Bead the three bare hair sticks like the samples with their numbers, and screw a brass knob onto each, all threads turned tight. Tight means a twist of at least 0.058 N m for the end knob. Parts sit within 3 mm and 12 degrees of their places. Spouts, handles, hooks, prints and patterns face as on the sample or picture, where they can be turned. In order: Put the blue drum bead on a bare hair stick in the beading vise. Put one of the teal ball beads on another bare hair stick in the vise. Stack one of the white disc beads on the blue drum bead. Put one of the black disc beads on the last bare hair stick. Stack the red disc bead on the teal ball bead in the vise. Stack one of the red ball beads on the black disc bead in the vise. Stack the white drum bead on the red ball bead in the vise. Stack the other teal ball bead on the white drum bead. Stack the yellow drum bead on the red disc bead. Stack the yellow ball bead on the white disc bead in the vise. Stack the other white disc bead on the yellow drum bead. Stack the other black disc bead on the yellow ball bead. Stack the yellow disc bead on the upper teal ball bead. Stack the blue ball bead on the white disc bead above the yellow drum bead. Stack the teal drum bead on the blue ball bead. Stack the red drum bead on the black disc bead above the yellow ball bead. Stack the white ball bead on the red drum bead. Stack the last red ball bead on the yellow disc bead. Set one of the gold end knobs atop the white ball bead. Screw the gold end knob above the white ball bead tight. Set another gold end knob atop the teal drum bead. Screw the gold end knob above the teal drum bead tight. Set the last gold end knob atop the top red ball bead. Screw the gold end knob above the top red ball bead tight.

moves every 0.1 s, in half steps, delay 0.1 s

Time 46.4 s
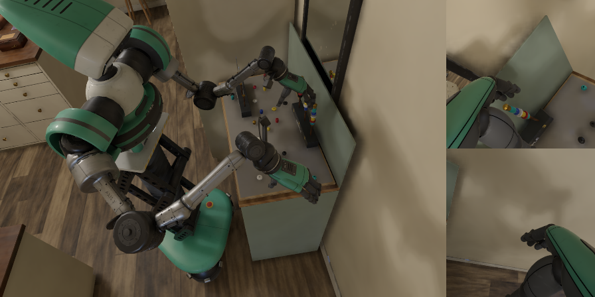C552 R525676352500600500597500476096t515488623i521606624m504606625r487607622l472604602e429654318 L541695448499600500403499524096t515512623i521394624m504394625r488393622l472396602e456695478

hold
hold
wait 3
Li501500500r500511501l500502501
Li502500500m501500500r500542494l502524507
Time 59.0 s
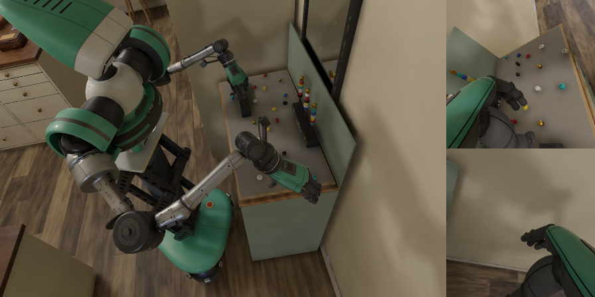C552 R524676352500600500597500476096t515488623i521606624m504606625r487607622l472604602e429654318 L487719495504600504455499589041t515481624i524425625m506425625r490460566l479461560e399695524

L493580425499536504500
L495582427499536504500
L494582428497536503500e531516481
L492584430497534503500
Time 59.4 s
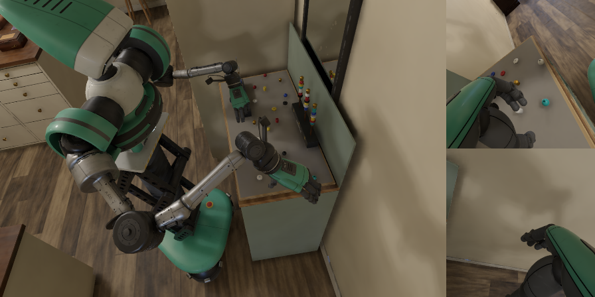C552 R525676352500600500597500476096t515488623i521606624m504606625r487607622l472604602e429654318 L485736479502600502481498598041t515481624i524425625m506426625r490460566l479461560e403697523

L493582435497532503500
L496566453497528503500
L499548473499520502500
L500526487
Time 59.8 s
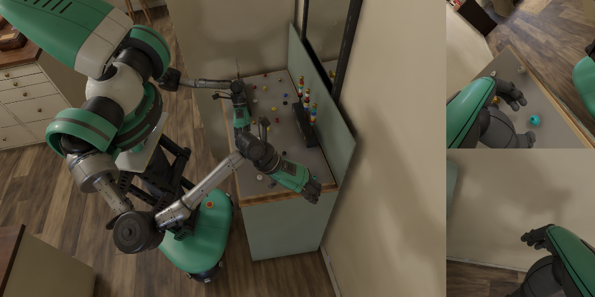C552 R525676351500600500597500476096t515488623i521606624m504606625r487607622l472604602e429654318 L484752467499600501503499600041t515481624i524425625m506426625r490460566l479461560e410700518

hold
hold
hold
hold
